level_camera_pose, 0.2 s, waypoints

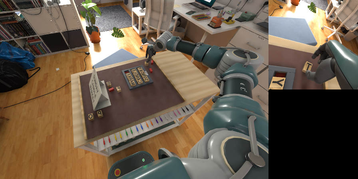R 93 486 625, -21 98 -2, -8 1 100, 23, tips 15 21 124, 15 73 125, 6 44 74, -10 41 66, -21 40 59. Base. Camera 550, 0 81 58, 100 0 0
R523621406479598498492501600023t500500500i500500500m500500500r500500500l500500500 B500500500

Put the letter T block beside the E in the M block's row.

R523622406479598498493501600022i500499500m500500499 B499500500
